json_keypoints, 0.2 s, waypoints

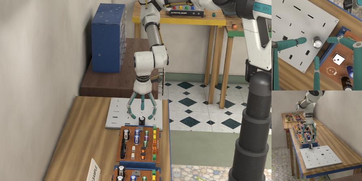R 287 -408 67, -16 -15 -98, 69 69 -22, 62, tips 0 -38 199, 32 19 199, -33 19 200. Base. Camera 1445 790 1033, -61 -65 -45, -74 67 2
{"arm": {"points": [306.6, -389.7, 184.1, 258.9, -435.9, 76.0, 315.9, -379.3, 58.0], "thumb": [0.0, -37.6, 199.3], "index": [32.4, 18.9, 199.5], "middle": [-32.5, 18.9, 199.6]}, "base": [0.0, 0.0, 0.000]}

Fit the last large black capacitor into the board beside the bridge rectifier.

{"arm": {"points": [318.3, -377.1, 170.6, 263.4, -432.2, 70.3, 318.4, -376.8, 43.7], "index": [32.5, 18.9, 199.4], "middle": [-32.4, 19.1, 199.4]}, "base": [0.3, -0.1, 0.001]}
